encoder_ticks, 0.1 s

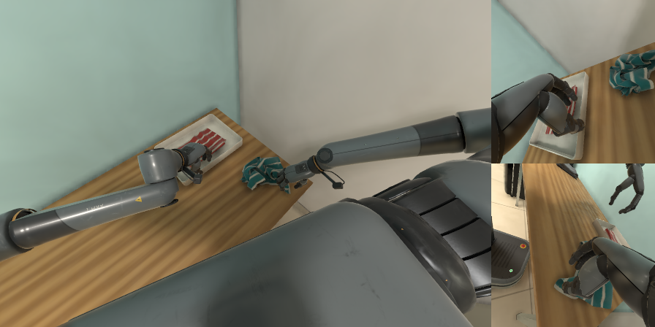R joints 0 105 -46 134 115 -18 -66, 300 -296 873, -1 1 -100, 35 94 0, 37, tips 17 20 124, 26 75 124, 6 74 124, -15 73 121. L joints 54 58 -83 130 21 -52 65, 463 -1 977, 7 -6 -100, -78 62 -9, 40, tips 17 -18 123, 26 -75 124, 6 -75 124, -15 -75 121. Torso joints 746. Base. Head -22 58. Camera 114 -26 1487, 49 -20 -85, -38 -93 0
2046,3241,1521,3571,3357,1841,1301,37,17,20,124,26,75,124,6,74,124,-15,73,121,2663,2707,1102,3524,2282,1453,2790,40,17,-18,123,26,-75,124,6,-75,124,-15,-75,121,746,0,0,2048,1797,2707

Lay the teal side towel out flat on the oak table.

2052,3198,1502,3555,3269,1838,1363,32,17,24,123,26,72,124,6,72,124,-15,71,121,2663,2707,1102,3524,2282,1453,2790,40,17,-18,123,26,-75,124,6,-75,124,-15,-76,121,746,0,0,2048,1798,2707
